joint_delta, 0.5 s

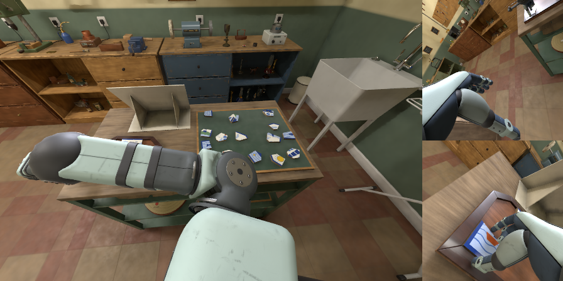R joints 113 -16 -9 61 24 -48 72, 628 -232 30, 0 11 -99, 18 -98 -11, 38, tips 13 5 105, 13 74 105, 6 37 62, -8 34 55. L joints 169 71 47 100 80 -29 -88, 424 377 274, 1 0 -100, -87 50 -1, 81, tips 13 10 103, 18 -89 104, 3 -90 105, -11 -90 102. Torso joints 678. Base. Head -75 50. Camera 72 -73 568, 17 -62 -77, -96 -26 0

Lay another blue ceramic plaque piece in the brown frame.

R595501512612506528486499t500500500i500499500m500500500r500500500 L501501500501501500501500 B500500500
